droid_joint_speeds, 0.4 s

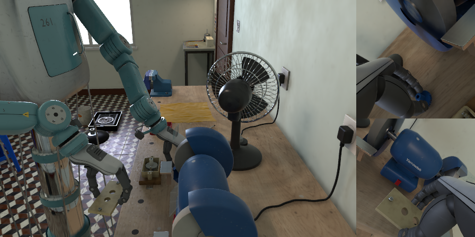R joints 3 55 -44 112 6 -52 64, 355 -297 136, 0 0 -100, 100 -5 0, 49, tips 15 13 124, 21 77 126, 4 77 126. L joints 39 -2 -84 45 1 -50 88, 460 9 34, 0 0 -100, -100 -9 0, 18, tips 15 -31 124, 21 -63 126, 4 -65 125. Torso joints 596. Base. Camera 616 -815 577, -16 90 -41, 99 17 -2

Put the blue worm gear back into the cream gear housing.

[0.00, 0.00, 0.00, 0.00, 0.00, 0.00, 0.00, 0.64, 0.000, 0.000, 0.000, 0.000, 0.000, 0.000, 0.000, 0.000, 0.000, 0.00, 0.00, 0.00, 0.00, 0.00, 0.00, 0.00, 0.94, 0.000, -0.009, -0.001, 0.000, 0.018, 0.000, 0.000, 0.014, 0.001, 0.000, 0.000, 0.000, 0.000]
